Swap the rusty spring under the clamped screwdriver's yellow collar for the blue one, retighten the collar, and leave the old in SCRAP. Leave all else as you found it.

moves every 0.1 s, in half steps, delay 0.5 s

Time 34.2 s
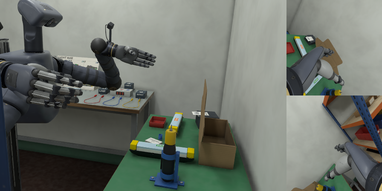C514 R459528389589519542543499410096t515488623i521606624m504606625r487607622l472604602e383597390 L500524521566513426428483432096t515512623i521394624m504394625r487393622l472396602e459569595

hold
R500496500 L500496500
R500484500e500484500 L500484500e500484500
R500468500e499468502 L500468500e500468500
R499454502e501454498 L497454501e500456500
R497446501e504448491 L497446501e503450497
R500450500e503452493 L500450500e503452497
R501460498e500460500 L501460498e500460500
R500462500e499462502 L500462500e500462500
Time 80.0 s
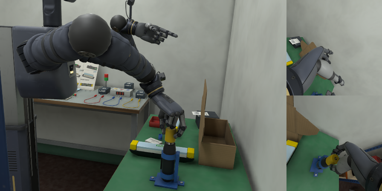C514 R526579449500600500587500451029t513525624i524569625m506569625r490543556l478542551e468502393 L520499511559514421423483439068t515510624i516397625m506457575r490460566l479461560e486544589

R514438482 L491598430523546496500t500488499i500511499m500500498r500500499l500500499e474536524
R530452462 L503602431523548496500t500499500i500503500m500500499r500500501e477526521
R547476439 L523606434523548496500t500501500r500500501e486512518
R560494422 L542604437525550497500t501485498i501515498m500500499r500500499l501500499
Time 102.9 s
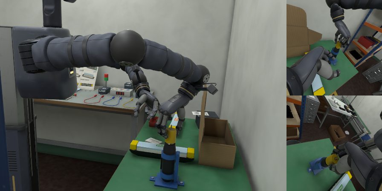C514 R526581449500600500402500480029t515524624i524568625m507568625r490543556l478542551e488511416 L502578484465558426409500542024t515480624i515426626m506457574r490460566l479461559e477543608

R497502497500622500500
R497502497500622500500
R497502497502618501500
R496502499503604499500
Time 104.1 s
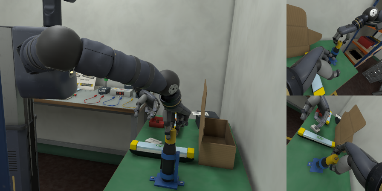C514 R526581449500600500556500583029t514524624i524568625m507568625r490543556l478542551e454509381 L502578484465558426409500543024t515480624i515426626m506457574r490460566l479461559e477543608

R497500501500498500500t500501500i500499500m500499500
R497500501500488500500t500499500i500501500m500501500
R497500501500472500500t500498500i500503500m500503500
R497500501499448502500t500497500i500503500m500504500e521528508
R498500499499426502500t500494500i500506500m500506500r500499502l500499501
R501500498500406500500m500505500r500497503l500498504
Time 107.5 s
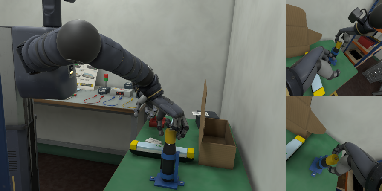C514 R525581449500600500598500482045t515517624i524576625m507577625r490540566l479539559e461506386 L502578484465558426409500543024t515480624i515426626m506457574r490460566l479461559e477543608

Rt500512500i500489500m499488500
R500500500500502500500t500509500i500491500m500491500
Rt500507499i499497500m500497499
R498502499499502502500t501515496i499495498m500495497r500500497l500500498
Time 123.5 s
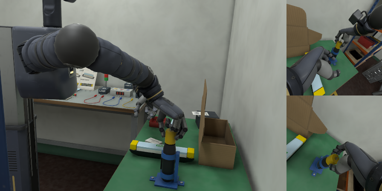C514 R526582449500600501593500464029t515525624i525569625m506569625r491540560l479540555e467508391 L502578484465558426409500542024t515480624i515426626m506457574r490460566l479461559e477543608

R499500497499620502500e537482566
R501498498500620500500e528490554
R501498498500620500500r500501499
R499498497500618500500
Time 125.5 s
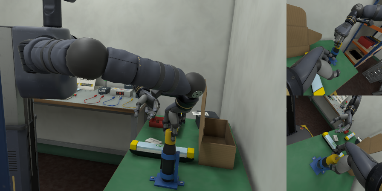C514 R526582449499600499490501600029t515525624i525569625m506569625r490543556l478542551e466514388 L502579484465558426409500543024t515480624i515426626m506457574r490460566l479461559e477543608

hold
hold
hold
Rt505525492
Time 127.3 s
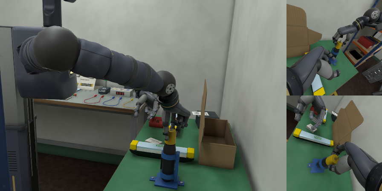C514 R525581449500600500550500586034t516522624i525571626m507572625r490543556l478542551e455512382 L502578484465558426409500542024t515480624i515426626m506457574r490460566l479461559e477543608

R500500500501382498500r500499505l500500503
R500502500498382499500t500501500r500500502l500500502e569492582
R500502500496382499500r500500502
R501500498496382499500
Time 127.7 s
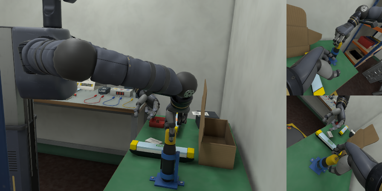C514 R526581449500600501482499598045t516517624i524576626m507577625r490541560l478540554e469516391 L502578484465558426409500542024t515480624i515426626m506457574r490460566l479461559e477543608

R499500497496380499500e534480561
R499500497498380499500l501499501
R501498498499382497500e512450537
R501500498499382497500
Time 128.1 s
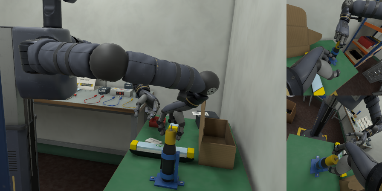C514 R526581449500600502413499549045t515517625i524576626m507577625r490540565l478540558e483516407 L502578484465558426409500542024t515480624i515426626m506457574r490460566l479461559e477543608

R501498498497382497500e495458507
R499500497498382499500
R499500497498382499500
R499500497500384500500
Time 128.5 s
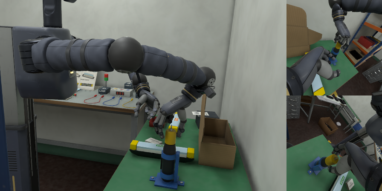C514 R525582449499600502407500463044t515517625i524576626m507577625r490541566l479539559e488511418 L502578484465558426409500543024t515480624i515426626m506457574r490460566l479461559e477543608

R500500500500384500500
R500498500501384498500
R500498500501384498500
R498500499500384500500e431522411
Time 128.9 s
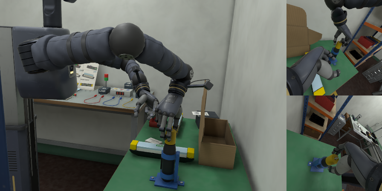C514 R526581449500600501469501405044t515517625i524576626m507577625r490541566l479539559e486503416 L502579484465558426409500543024t515480624i515426626m506457574r490460566l479461559e477543608

R498500499500394500500e427540412
R501500498501410498500
R501500498501434498500
R502500501501454498500
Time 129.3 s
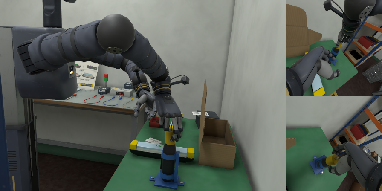C514 R526581449500600501553501415044t515517625i524576626m507577625r490541566l479539559e477500403 L502578484465558426409500543024t515480624i515426626m506457574r490460566l479461559e477543608

R502500501501476498500
Re489510489
R500500500502500501500
hold
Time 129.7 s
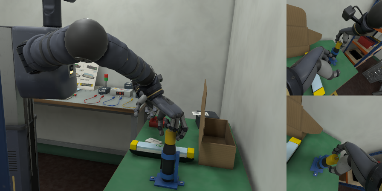C514 R525581449500600500596500473044t515517625i524576626m507577625r490541566l479539559e463506388 L502578484465558426409500542024t515480624i515426626m506457574r490460566l479461559e477543608

hold
hold
hold
R501502498
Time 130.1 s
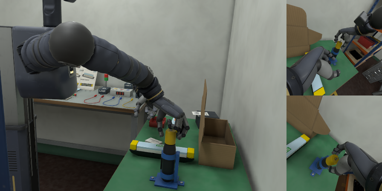C514 R526581449501600500599499488044t515517625i524576626m507577625r490541566l479539559e460508386 L502579484465558426409500543024t515480624i515426626m506457574r490460566l479461559e477543608

hold
R499502497
hold
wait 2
R499502502497498501500t500508500i500492500m500492500
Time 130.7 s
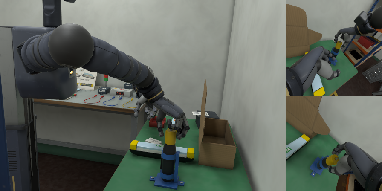C514 R526582449500600501599500488044t515517625i524576626m507577625r490541566l479539559e460508386 L502578484465558426409500543024t515480624i515426626m506457574r490460566l479461559e477543608

Rt500503500i500496500m500496500
Rt501509499i500495499m500496499r500500499l500500499
Rt500502500i500496500m500497500r499500500l500500501
R500500500500502500500t500501500i500495500m500495500
R500500500500504500500i500499500m499500500l500500501
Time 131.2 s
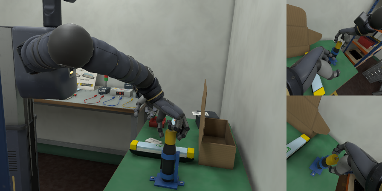C514 R526582449500600501599500488044t515517625i524576626m507577625r490541566l479539559e460508385 L502578484465558426409500543024t515480624i515426626m506457574r490460566l479461559e477543608

R499500502500510500500t501513497i499495498m500496498r500500499l500500498
R499500502500520500500t502524493i498490497m500491496r500500497
R500500500500542500500t503530490i498486496m500487495l501500497
R500500500500568500500r500500497l501501497
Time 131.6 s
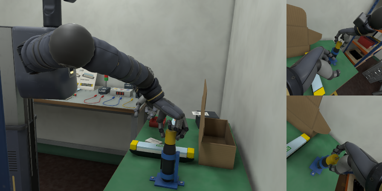C514 R526582449500600500599500488033t515522625i524570626m507570626r490540566l479539560e461508386 L502578484465558426409500543024t515480624i515426626m506457574r490460566l479461559e477543608

R502500501500594500500i498485496m499486495r500500497e570490564
R503500499497610501500l501501498
R501498498497616501500t504528490r500500497l500500498
R501498498498618499500t504529490l500500498
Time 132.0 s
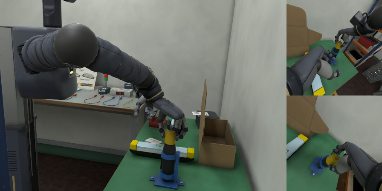C514 R525582449500600500597500477030t514525624i524570625m507570625r490540564l478539558e462508387 L502578484465558426409500542024t515480624i515426626m506457574r490460566l479461559e477543608

R499500497500618500500e548504570
R498500499500618500500r500501497l500501498e538484568
R498498499498618499500e530490557
R498498499498618499500
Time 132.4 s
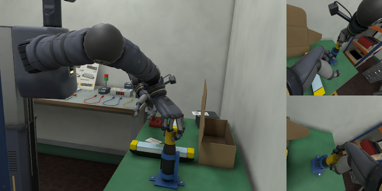C514 R526582449500600500549500413029t514525624i524569625m506569625r490540561l479540555e479507403 L502578484465558426409500542024t515480624i515426626m506457574r490460566l479461559e477543608

R498498499500618500500t504529490r500501499l500501499
R498498499502618501500e504522501
R498498499500616500500
R496498499500616500500r500501499
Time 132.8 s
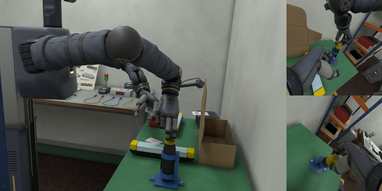C514 R526582449500600500464500407029t514525624i524569625m506569625r490541558l478541552e487507417 L502578484465558426409500543024t515480624i515426626m506457574r490460566l479461559e477543608

R496498499500618500500
R498498499500618500500
R497498501501618498500
R497498501501614498500
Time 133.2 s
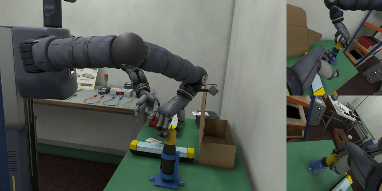C514 R526582449500600500405500468029t514525624i524569625m506569625r490542557l478542551e489512418 L502579484465558426409500543024t515480624i515426626m506457574r490460566l479461559e477543608

R497498501501602498500
R497498501500586500500
R499496502500572500500
R499496502501560498500t508529490
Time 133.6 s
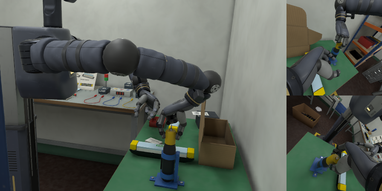C514 R526582449500600499415500552029t514525624i524569625m506569625r490542556l478542551e482515406 L502578484465558426409500543024t515480624i515426626m506457574r490460566l479461559e477543608

R501498503501550498500
R501498503501544498500t512529490
R501496503501538498500
R501496503500532500500
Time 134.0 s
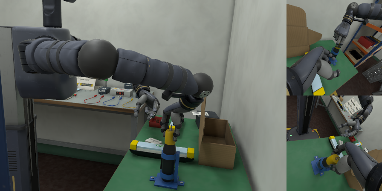C514 R525582449499600499465500594028t510525624i524568625m506570625r490542556l478542551e471515393 L502578484465558426409500543024t515480624i515426626m506457574r490460566l479461559e477543608

R501498503500526500500t514529490
R501498503501522498500
Rt516530490
hold
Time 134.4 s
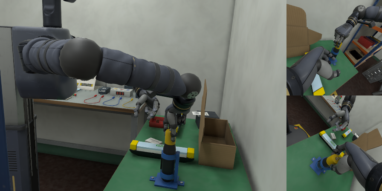C514 R525582449500600500497500600028t509526624i524567625m506570625r490542556l478542551e464515387 L502578484465558426409500543024t515480624i515426626m506457574r490460566l479461559e477543608

Rt518530489
R501498503
Rt514523493i497490497m499489496
R497498501499502502500t503508498i499496499m500497499
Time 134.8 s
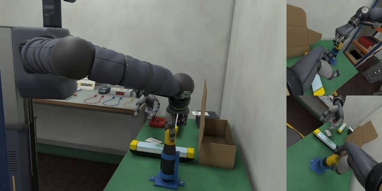C514 R525582449500600501511500599028t509526624i525567625m506570625r490542556l478542551e461514385 L502578484465558426409500543024t515480624i515426626m506457574r490460566l479461559e477543608

Rt497500500i501500500m500503501
R496498500498502499500t498498500i500501500m501504501
R497496501t499497500i500502500m500505500
R497488501500496500500t500497500i500504500m500505500
R500474500500490500500t504487500i500512500m500512500r500500503l501498502
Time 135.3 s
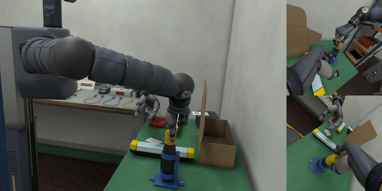C514 R526582449500600501511499599028t511525624i525568625m506568624r490542556l478542551e461514385 L502579484465558426409500542024t515480624i515426626m506457574r490460566l479461559e477543608

R500448500500480500500t505482500i499519500m500518500r500499504l500499502e506480507
R497428501498474499500t505485500i499515500m500513500r500498507l501498505e509472510
R489426500498470489500i499508500r500499504l500500504e494474500
R479436498496468477500t502498500r500500504l500499502
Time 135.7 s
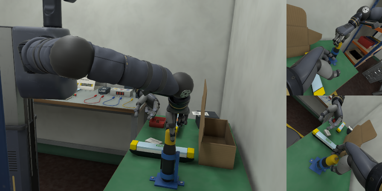C514 R526582449500600500512500599034t508522624i525570625m506572625r490542556l478542551e461514385 L502578484465558426409500542024t515480624i515426626m506457574r490460566l479461559e477543608

R467454496495468464500r500500502l500500502
R460470493495470453500r500500502
R455480493496474449500r500500502
R455482495496474449500r500500502l500500502
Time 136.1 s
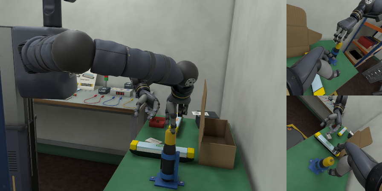C514 R525570449502600500497501600068t513505624i524588625m506589625r490541562l478540555e461509386 L502578484465558426409500542024t515480624i515426626m506457574r490460566l479461559e477543608

R457484494494474448500r500499501
R459486495495474451500l501500501
R464488494496478455500
R470490495497482463500
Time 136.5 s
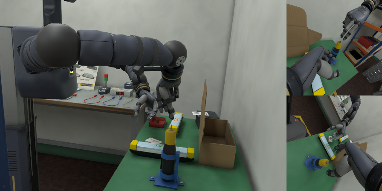C514 R519561448531595499475509596070t515504624i524589625m506589625r490541565l478540558e448510378 L502578484465558426410500543024t515480624i515426626m506457574r490460566l479461559e477543608

R480494497497486473500
R487496499498492484500
R496498500
R500500500500498500500
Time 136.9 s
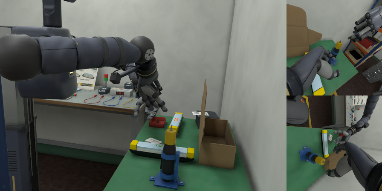C514 R511556447564577506463524590070t515504624i524589625m506589625r490540566l479540559e431517372 L502578484465558426410500543024t515480624i515426626m506457574r490460566l479461559e477543608

R500500500
hold
hold
R500500500
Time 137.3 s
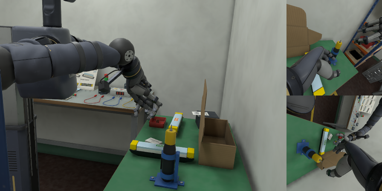C514 R508555446576565510461532586070t515504624i524589625m506589625r490540566l479540559e424520371 L502578484465558426409500543024t515480624i515426626m506457574r490460566l479461559e477543608

hold
hold
hold
hold
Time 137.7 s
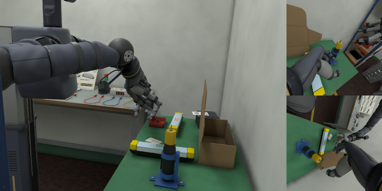C514 R508555447576565511460532586070t515504624i524589625m506589625r490540566l479540559e424520371 L502578484465558426409500543024t515480624i515426626m506457574r490460566l479461559e477543608

hold
hold
hold
hold
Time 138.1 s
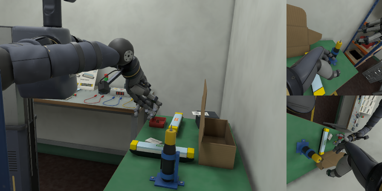C514 R508555446575565511460532586070t515504624i524589625m506589625r490540566l479540559e424520371 L502578484465558426409500543024t515480624i515426626m506457574r490460566l479461559e477543608

hold
hold
hold
hold
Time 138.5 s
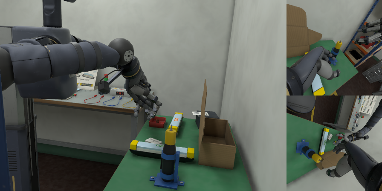C514 R508555446575565511460532586070t515504624i524589625m506589625r490540566l479540559e424520371 L502578484465558426409500543024t515480624i515426626m506457574r490460566l479461559e477543608

done
